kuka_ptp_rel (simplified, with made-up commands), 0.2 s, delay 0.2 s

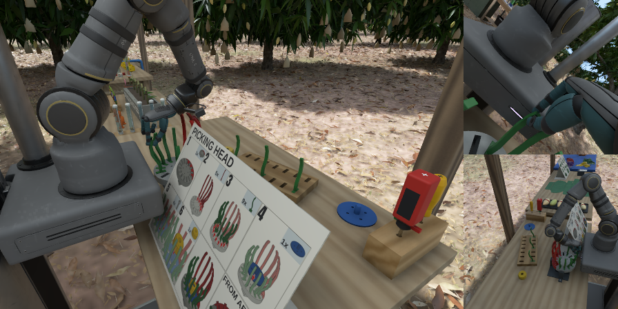R joints 17 29 43 123 8 86 -153, 206 119 185, -34 2 -94, -94 1 34, 3, tips 13 26 105, 14 45 106, 5 38 53. Torso joints 591. Base. Camera 89 -560 479, 44 77 -46, 87 -49 0

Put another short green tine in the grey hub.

PTP_REL {A1 1.37, A2 -0.69, A3 -0.61, A4 -5.79, A5 2.49, A6 4.91, A7 2.26}
GRIP(21.4)
SET_thumb({thumb_x -0.1, thumb_y -1.1, thumb_z 0.0})
SET_index({index_x 0.3, index_y 2.6, index_z 0.8})
SET_middle({middle_x 0.0, middle_y -0.3, middle_z 1.6})
